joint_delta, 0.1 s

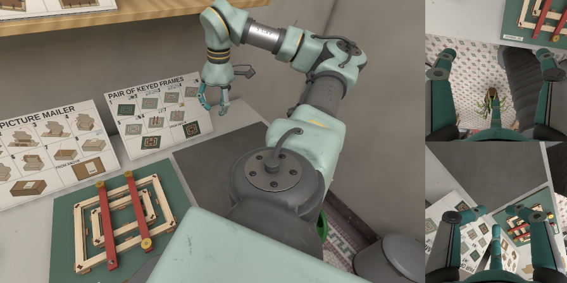R joints 77 103 -63 111 -128 128 64, 266 -565 322, 0 0 -100, 18 98 0, 40, tips 0 -28 147, 24 14 147, -24 14 146. L joints 109 27 -94 107 -108 109 -45, 444 85 345, 0 0 -100, 0 -100 0, 142, tips 0 82 147, 71 -41 147, -71 -41 147. Torso joints 507. Base. Head -65 44. Camera 59 -77 685, 30 -65 -70, -91 -42 0

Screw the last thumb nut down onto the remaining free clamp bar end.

R450578554451511522279501t500500500i500500500m500500500 L500500500499500500499500 B500500500
